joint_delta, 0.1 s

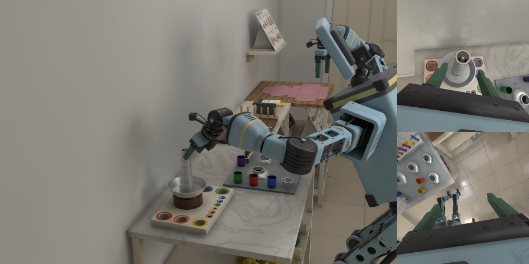R joints 160 58 -90 107 -56 115 -123, 386 -302 1196, 0 1 -100, 0 -100 -1, 110. L joints 132 86 -91 95 88 -63 7, 552 556 1043, 64 -3 -77, -5 -100 0, 70. Torso joints 392. Base. Camera -382 1779 1676, 56 -76 -34, -81 -58 -4

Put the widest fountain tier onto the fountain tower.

R500500500499499500499500 L488526505597451499596500 B500500500
